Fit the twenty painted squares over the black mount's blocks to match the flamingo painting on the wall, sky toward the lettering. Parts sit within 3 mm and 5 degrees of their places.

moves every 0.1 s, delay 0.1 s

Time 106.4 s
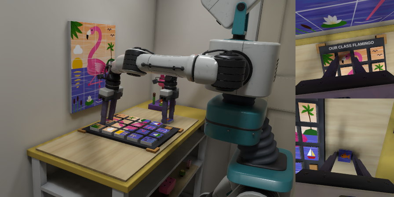C514 R531608578500600500554500584064e594521612 L455603546487599507548500588048e489522472

hold
hold
L499502500
hold
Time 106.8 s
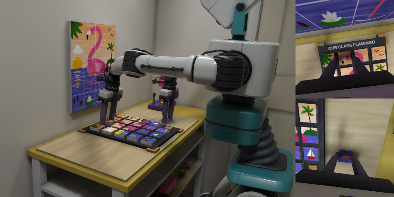C514 R531608578500600500554500584049e594521612 L455606546487599507548500588055e489523472

R500498500 L501498500
R500488500500500500497e501491500 L500489500e499489499
R500478499 L500480498
R500477492 L502481487499500500500
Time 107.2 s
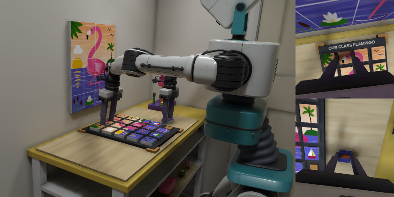C514 R531605578500600500554500584048e595518612 L455602546487599507548500588055e488519472

R499481484500499500500 L505487473499500499540
R498484477 L507488459499500498540
R498488471500498499500 L509486451499500497540
R498492470500498500500 L509485447498500496540e486482449
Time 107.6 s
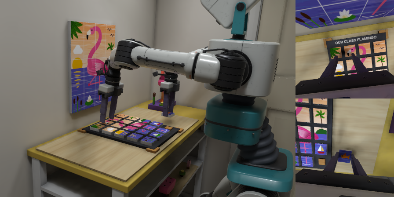C514 R530597570500600500553500585048e590515611 L457596532489599506548500588078e480512454

R498494470500498500500 L509485446498500496531e491482449
R499496470500498500500 L510485447498500496500
R499499469e479496492 L510485446498500496500
R498503469499498500500e477497490 L509484447498500496500
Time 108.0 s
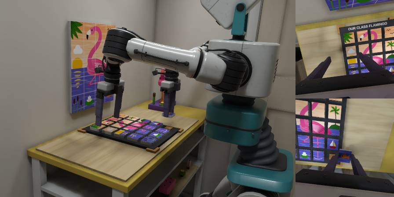C514 R530594557500600501550499586048e581514608 L462589509493600504548500588120e478506431

R498505470 L509485446497500497500
R499509476500499500500 L510485446497500497500
R499513482500499500500 L510486448498500496500
R499514490 L507488457498500497500
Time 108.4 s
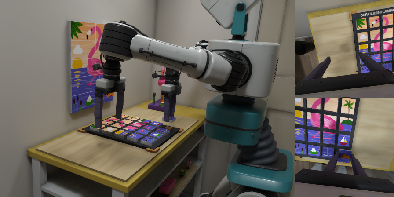C514 R529597545501600501549499587048e572515603 L466582486497600502548500588120e481504408

R500513497 L505491468498500498500e510497473
R500508501 L503495483
hold
L500500499499500499500
